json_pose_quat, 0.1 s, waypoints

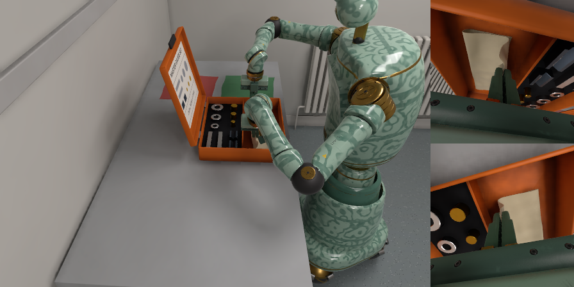R 461 -102 83, 1 0 -100, -100 -1 -1, 2. L 447 115 76, 1 -47 -88, 100 1 0, 2. Base. Camera 473 1160 861, 10 -78 -62, -99 -10 -2
{"right": {"position": [0.461, -0.102, 0.083], "rotation": [0.005, -0.709, 0.705, -0.004], "gripper": 0.002}, "left": {"position": [0.447, 0.115, 0.076], "rotation": [0.173, 0.684, 0.688, -0.170], "gripper": 0.002}, "base": [0.000, 0.000, 0.000]}

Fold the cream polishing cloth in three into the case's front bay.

{"right": {"position": [0.448, -0.102, 0.075], "rotation": [0.006, -0.709, 0.705, 0.002], "gripper": 0.000}, "left": {"position": [0.435, 0.115, 0.068], "rotation": [0.167, 0.686, 0.688, -0.167], "gripper": 0.000}}
